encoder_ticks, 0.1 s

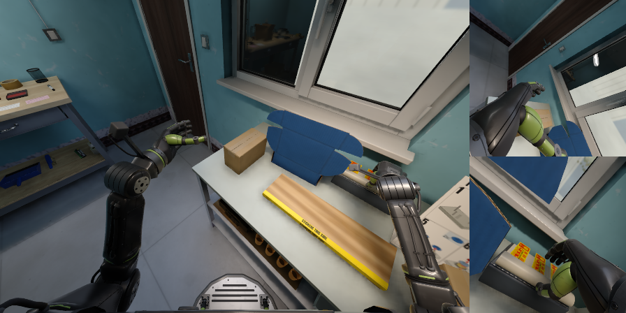R joints 0 37 16 107 -2 -65 43, 471 -547 132, 30 -28 -91, 65 -63 41, 53, tips 15 13 124, 21 81 126, 4 81 125, -12 82 122, -28 84 109. L joints 14 14 -6 136 23 -65 102, 493 116 347, 53 -85 -2, -82 -52 22, 96, tips 16 23 117, 21 -117 118, 4 -117 119, -13 -118 115, -28 -115 95. Torso joints 463. Base. Head 0 46. Camera 102 -2 633, 70 0 -72, 0 -100 0
2043,2466,2226,3266,2029,1308,2539,53,15,13,124,21,81,126,4,81,125,-12,82,122,-28,84,109,2208,2208,1984,3595,2312,1314,3211,96,16,23,117,21,-117,118,4,-117,119,-13,-118,115,-28,-115,95,463,0,0,2048,2047,2569

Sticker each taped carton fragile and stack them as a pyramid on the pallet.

2045,2448,2216,3232,2004,1341,2549,54,15,13,124,21,82,126,4,81,125,-12,82,122,-28,85,110,2208,2208,1984,3596,2312,1314,3211,96,15,24,117,21,-117,118,4,-117,119,-13,-118,115,-28,-115,95,463,0,0,2048,2047,2569
